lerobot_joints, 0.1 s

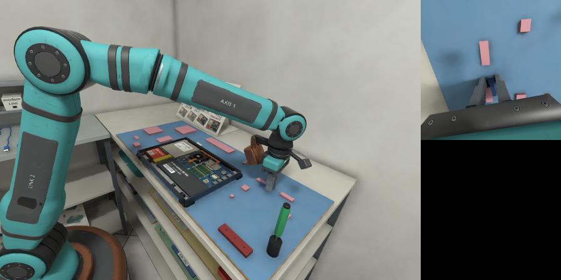R joints 20 17 92 0 70 -130, 773 -259 26, 0 0 -100, -94 -35 0, 21. Camera 328 -593 431, 46 78 -43, 87 -49 5
{"j1.pos": 20.0, "j2.pos": 17.5, "j3.pos": 92.0, "j4.pos": 0.0, "j5.pos": 70.1, "j6.pos": -130.4, "grip.pos": 19}

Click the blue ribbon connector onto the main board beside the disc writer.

{"j1.pos": 20.0, "j2.pos": 17.5, "j3.pos": 92.0, "j4.pos": 0.0, "j5.pos": 70.1, "j6.pos": -130.4, "grip.pos": 0}
